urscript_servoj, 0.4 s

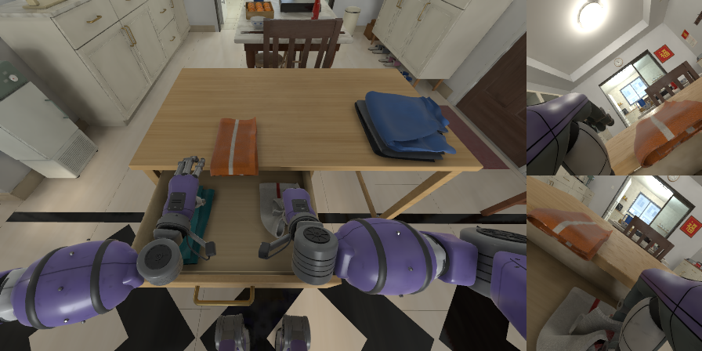R joints 69 40 -87 133 -14 -93 87, 405 -69 738, 27 -1 -96, 96 0 27, 4, tips 16 21 124, 20 39 121, 5 40 121, -13 47 122. L joints 55 59 -78 129 -55 -73 103, 463 172 792, 74 0 -67, -67 1 -74, 96, tips 15 12 123, 21 -104 125, 4 -106 125, -12 -107 121. Torso joints 344. Base. Head 0 54. Camera 182 0 1214, 58 0 -81, 0 -100 0
servoj([1.2047, 0.6998, -1.5254, 2.3242, -0.2442, -1.6215, 1.5206]) # right
rq_move(244) # right
set_thumb([0.016, 0.021, 0.124]) # right
set_index([0.020, 0.039, 0.121]) # right
set_middle([0.005, 0.040, 0.121]) # right
set_ring([-0.013, 0.047, 0.122]) # right
servoj([0.9562, 1.0303, -1.3701, 2.2516, -0.9671, -1.2740, 1.7970]) # left
rq_move(0) # left
set_thumb([0.015, 0.012, 0.123]) # left
set_index([0.021, -0.104, 0.125]) # left
set_middle([0.004, -0.106, 0.125]) # left
set_ring([-0.012, -0.107, 0.121]) # left
set_torso([0.344])
set_base([0.000, 0.000, 0.0000])
set_head([-0.0003, 0.9507])

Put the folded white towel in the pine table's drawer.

servoj([1.1795, 0.6959, -1.5039, 2.2980, -0.0857, -1.6052, 1.5142]) # right
rq_move(255) # right
set_thumb([0.019, 0.061, 0.108]) # right
set_index([0.018, 0.024, 0.111]) # right
set_middle([0.006, 0.034, 0.118]) # right
rq_move(1) # left
set_thumb([0.016, 0.011, 0.123]) # left
set_index([0.021, -0.105, 0.124]) # left
set_ring([-0.012, -0.107, 0.122]) # left
set_base([0.000, 0.000, 0.0002])
